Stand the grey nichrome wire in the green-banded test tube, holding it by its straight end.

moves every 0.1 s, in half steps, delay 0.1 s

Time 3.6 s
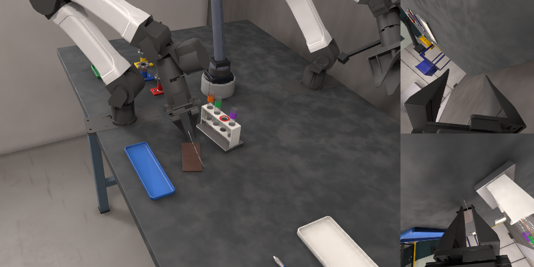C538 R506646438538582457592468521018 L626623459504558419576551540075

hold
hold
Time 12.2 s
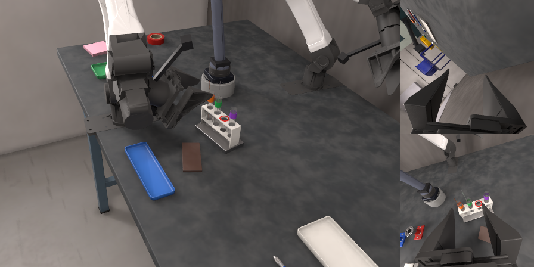C538 R509612438575552541544506411071 L626623459504558419576551540075

R481478483499500503500
hold
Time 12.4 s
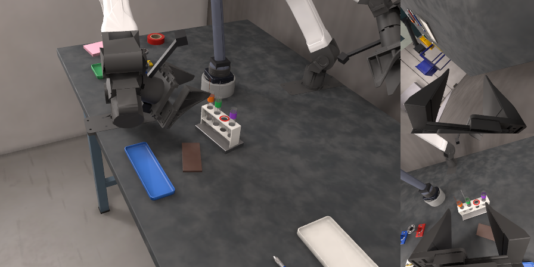C538 R507609436576552539543505410075 L626623459504558419576551540075

hold
hold
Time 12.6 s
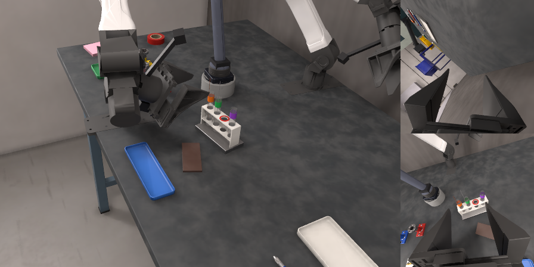C538 R507608435576552539543505410075 L626623459504558419576551540075

R495498498
hold
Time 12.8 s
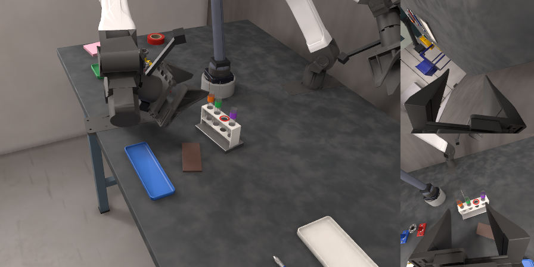C538 R506608436576552540543505410075 L626623459504558419576551540075

hold
hold
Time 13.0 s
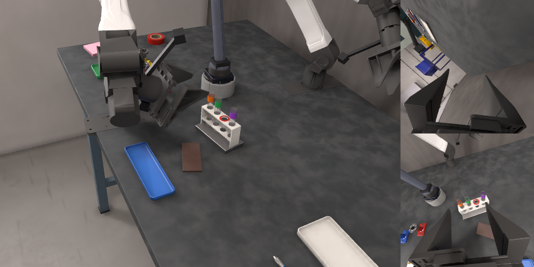C538 R506608436576552540543506410075 L626623459504558419576551540075

hold
hold
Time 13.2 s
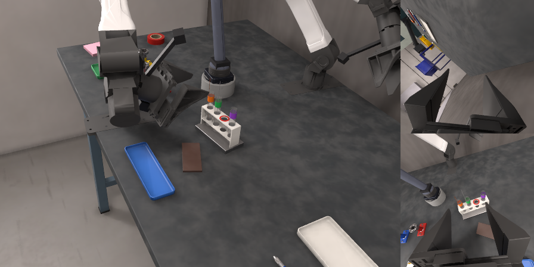C538 R506608436576552540543506410075 L626623459504558419576551540075

hold
hold
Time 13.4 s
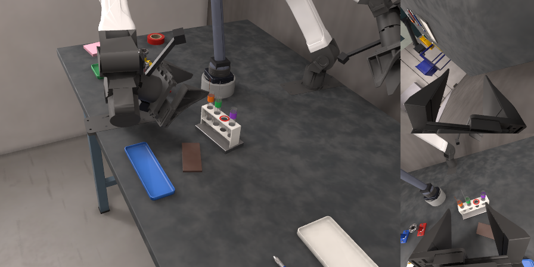C538 R506608436576552540543505410075 L626623459504558419576551540075

done
